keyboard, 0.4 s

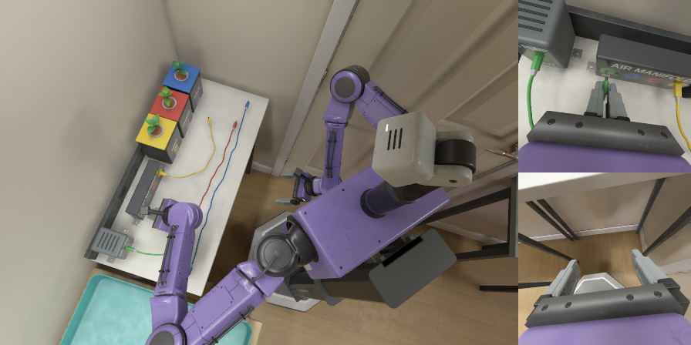R 184 1148 340, -66 74 14, 22 0 98, 94. L -256 1060 214, -60 78 17, 27 0 96, 12. Base. Camera 1967, 8 94 33, 100 -8 0

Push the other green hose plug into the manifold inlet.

L> a14 w4 j1 x12
